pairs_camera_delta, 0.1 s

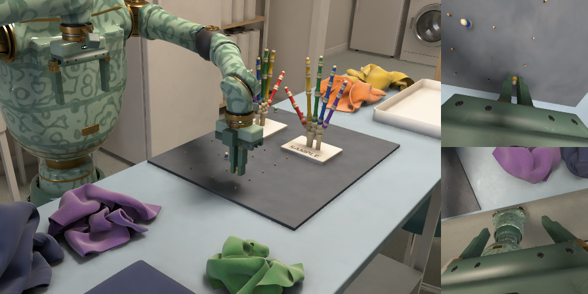R -309 -124 1066, -2 90 43, -65 31 -70, 110. L 43 54 1161, -1 91 41, 76 28 -58, 11. Base. Camera 1391, 2 -90 -43

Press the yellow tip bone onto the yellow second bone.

R: position x=+0 y=+0 z=+0 rotation rx=-0.1 ry=+0.0 rz=+0.0 | L: position x=+10 y=-48 z=+8 rotation rx=-0.6 ry=-0.1 rz=+0.6 grip=-10 | base forward=+0 left=+0 turn_left=+0.0
